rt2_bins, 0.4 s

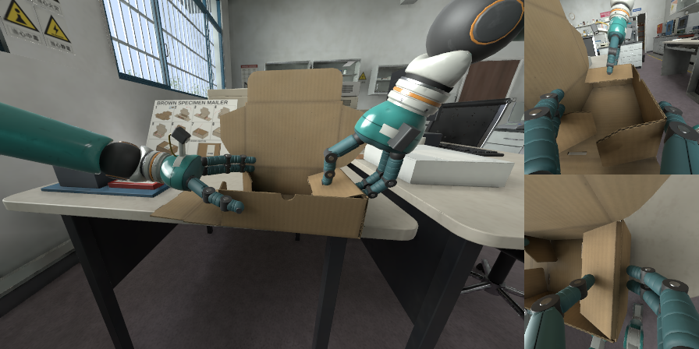R 504 -106 67, 30 33 -89, 7 -94 -33, 44, tips 0 -32 146, 12 29 147, -12 29 146. L 492 85 68, 6 -99 -16, -98 -3 -20, 126, tips 0 75 145, 12 -74 147, -12 -75 146. Base. Head 7 18. Camera 183 11 185, 94 11 -31, 12 -99 0

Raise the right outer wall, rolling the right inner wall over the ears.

0 134 128 107 74 125 112 172 128 129 127 128 128 128 128 128 128 128 128 128 128 128 128 18 128 128 128 128 128 128 128 128 128 128 128 128 128 128
